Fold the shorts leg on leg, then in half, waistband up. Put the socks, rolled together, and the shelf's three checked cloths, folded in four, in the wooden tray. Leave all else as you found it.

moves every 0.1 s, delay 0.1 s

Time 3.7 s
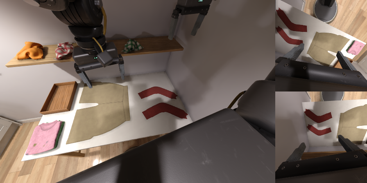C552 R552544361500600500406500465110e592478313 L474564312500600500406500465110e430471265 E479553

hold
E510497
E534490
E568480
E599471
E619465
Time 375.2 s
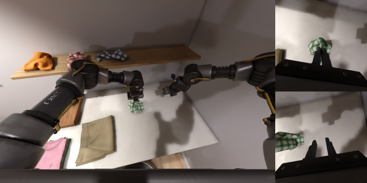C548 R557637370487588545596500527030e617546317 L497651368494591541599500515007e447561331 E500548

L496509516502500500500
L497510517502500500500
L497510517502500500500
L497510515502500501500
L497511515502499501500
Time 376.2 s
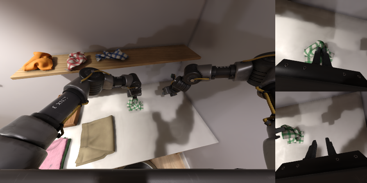C548 R558637370488588545596500527030e617546317 L494663385492588547599500516007e451570329 E500548

L498514513503501500500
L498514513503500500500
L499515512
L499516511502500500500
L499516510502500501500
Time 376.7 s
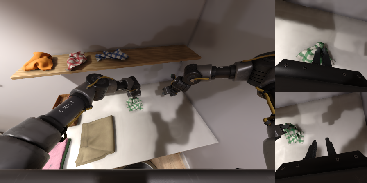C548 R557637370488588545596500527030e617546317 L493671391492586551599500516007e456578326 E500548

L500512509502500500500
L500508506502500500523
L500503503501500500500
R499500500 L500499500
R496502497
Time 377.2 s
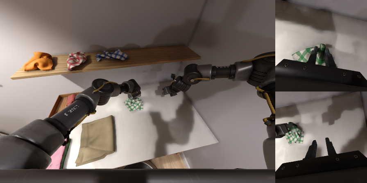C548 R557637370488588545596500527030e617546317 L493675394492585552599500515030e459581324 E500548

R492505495501501500500 L499498500
R487509493 L498493498
R484511491501501500497 L495487496
R482513490501502500497 L491481493
R482513491502502501500 L488477490
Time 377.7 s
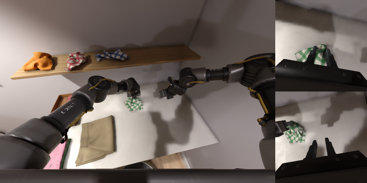C548 R551642366489588547597499525027e611550320 L491670392492585552599500515030e453576327 E500548

R483513491502502501500 L488478488e478478508
R484513492 L489482487
R484514493501502500500 L489489486
R484514494502502500497 L489495485
R483514494502502500500 L489499484500499500500
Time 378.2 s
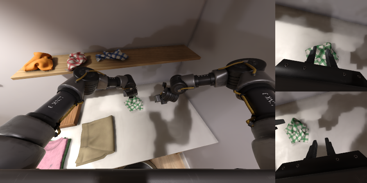C548 R541650362489586550598499522024e603557324 L485662385492585553599500515030e442569330 E500548

R484514495 L489500483500499500497
R484515495501502501500 L490500481500499500500
R485515496502502501500e483512505 L490500479
R484515496 L491501478
R484515497502500500500 L491502477500499501500
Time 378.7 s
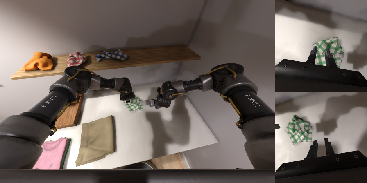C548 R533658360490585552598500519024e593564327 L479662375491584553599500517027e434568330 E500548

R484516498502500501500 L491502475
R485516498502500501500 L491503474501499500497
R486516499502500500500 L492504472e495503499
R486516499502500500500 L492505472500499500500
R489514499502500500500 L493504477
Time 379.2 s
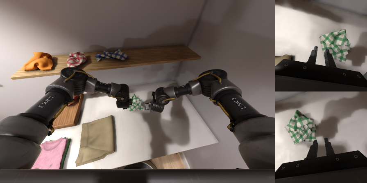C548 R525666359490583555598499519024e585572327 L475663360491584554598499518024e430570330 E500548

R492509500 L495503484
L498501492
R499501500 L500500498
hold
hold
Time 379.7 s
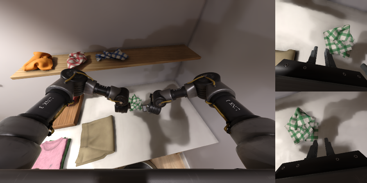C548 R523669359490582556598499519024e583575327 L474664356490584553598500519024e430571329 E500548

R496501502500501501500 L500500500
R490502503500503501500
R486505505500504500500
R484507506501505500500
R484508505501506500500
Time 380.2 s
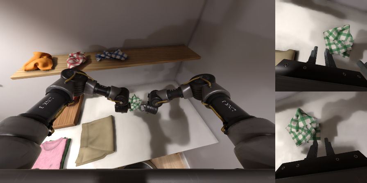C548 R518671361492582557599500515024e579577327 L474664356490584553598500519024e430571329 E500548

R486509505500506500500
R489511504500506500500
R492511503500506500500
R495512502500505500500
R497512501500504501500
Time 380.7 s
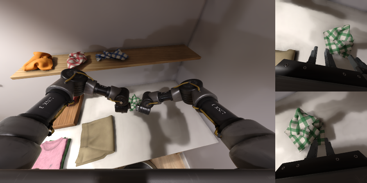C548 R512677363498582557600500503024e567584326 L474664356490584553598500519024e430571329 E500548

R499514500500503500500
R500514500
R500512500
R500509500
hold
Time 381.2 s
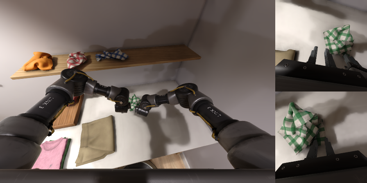C548 R512684363500582557600500500024e565589324 L474664356490584553598500519024e430571329 E500548

hold
hold
R500500500
R500502501
hold
R501502501
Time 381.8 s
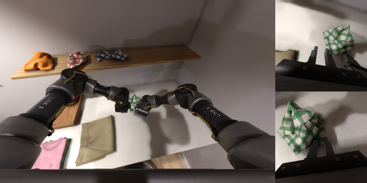C548 R512684364500582557600500500024e565589324 L474664356490584553598500519024e430571329 E500548

R500501501501500500497
R500501500
hold
R500501500500500500497
R500501501
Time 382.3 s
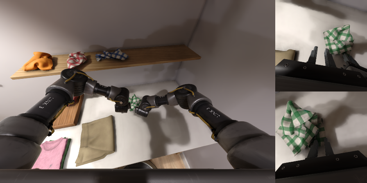C548 R512685364500581558600500500018e565590324 L474664356490584553598500519024e430571329 E500548

R500502501500500500497
hold
R500502501499500500497
hold
R501502500500500500497
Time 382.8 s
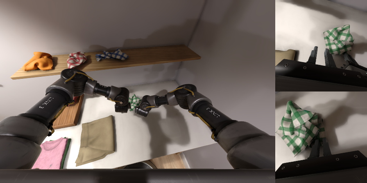C548 R512685365500582558600500500012e564590324 L474664356490584553598500519024e430571330 E500548

R501502500
R501503500500500500497
hold
R500503500
hold
hold
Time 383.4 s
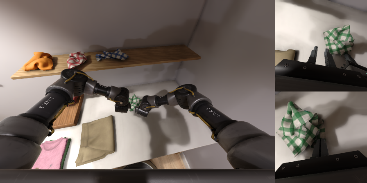C548 R512685365500581558600500500002e564590324 L474664356490584553598500519024e430571330 E500548

R503500500499500500497 L502501500500498500500
R505497499 L505502500500497500500
R508493499 L507503500501497501500
R510490497499500500504 L509504499501496501500
R512492497 L509504499501495500500e519503499
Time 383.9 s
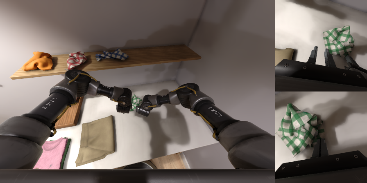C548 R515682364500582557600500500002e568588324 L476665356487583554597500524024e435573329 E500548

R512495498 L509504499500495500500e520501499
R512498499500501500500 L508504500500495500500e520500499
R513500499 L509505501501495500500e521500499
R513500499 L508504502501496501500
R513499499 L508504502500496501500
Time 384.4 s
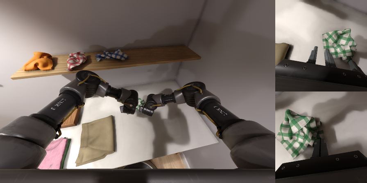C548 R521682363500582557600500499002e574586325 L481668356482583553595500532024e446573329 E500548

R514499499 L508505501500495500500
R513499499 L509505502501495500500
R514499500500501500500 L508505503501495500500
R515500500 L508505502500496500500
R516500501 L507505503500496500500
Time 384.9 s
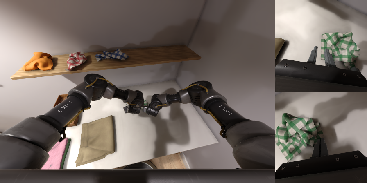C548 R529681363501582557600500498002e581585324 L485671358477582552591500541024e453577327 E500548

R515500501 L508505504501496500500
R516500501 L507505504501495500500
R516500501 L507505503500495500500
R513500501 L506503503500497500500
R509500500 L504502503501498500500
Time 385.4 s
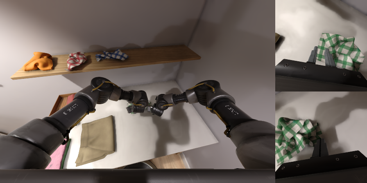C548 R537681363501582557600500498002e587583324 L489673360473582550588500548024e459580325 E500548

R504499500
hold
hold
hold
hold
hold
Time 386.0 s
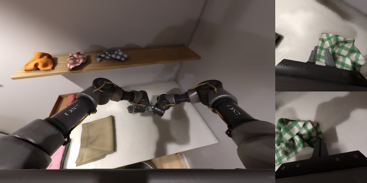C548 R538681364501582557600500499002e590583324 L489674360472582550587500549024e460580324 E500548

L501502495500502500500
R500500500 L502504490500505500500
L503507487500508500500
L504510486499510500500
L504512489499511500500
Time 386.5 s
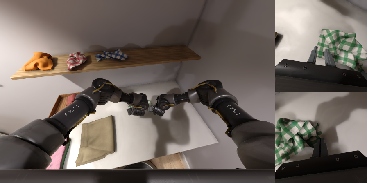C548 R538681364501582557600500499002e589583324 L491677355478582553592500539024e458582324 E500548

L503512492500510500500
L502513496500506500500
L501515499500503500500
L500512500
L500509500
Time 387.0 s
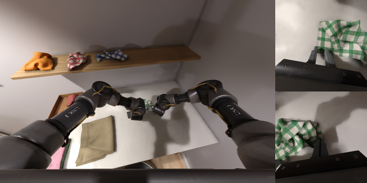C548 R538681364501582557600500499002e589583324 L492684353483582555596500529024e457586323 E500548

L500505500
hold
hold
hold
L500500501
L499500501
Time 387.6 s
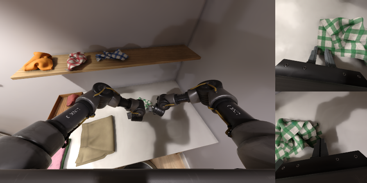C548 R538681364501582557600500499002e590583324 L492685353483582555596500529024e457587323 E500548

L499501501
L499502501
L500502501
L499502501500500500497
hold
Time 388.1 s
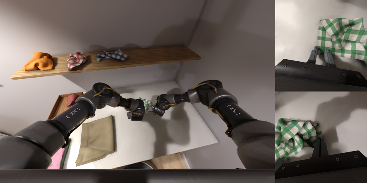C548 R538681364501582557600500499002e589583324 L491685354483582555596500529024e457587323 E500548

hold
L500503501500500500497
hold
L499503500499500500497
hold
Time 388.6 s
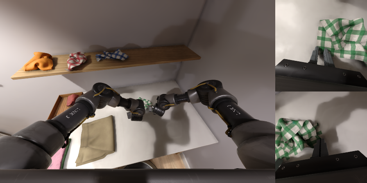C548 R538681364501582557600500499002e590583324 L492685354483582555596500529016e457587323 E500548

L499502500499500500497
L499503500
L499503500500500500497
hold
L500503500500500500497
